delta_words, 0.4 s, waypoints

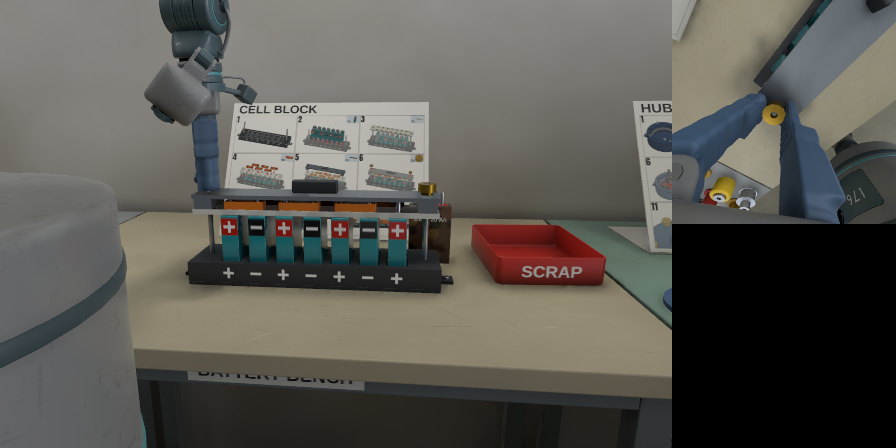R -196 126 765, 0 100 0, 31 0 -95, 24. Base. Camera 1079, 0 25 97, 100 1 0

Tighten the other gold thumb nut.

R left 11 away 2 cw 54 close 24 B500500500
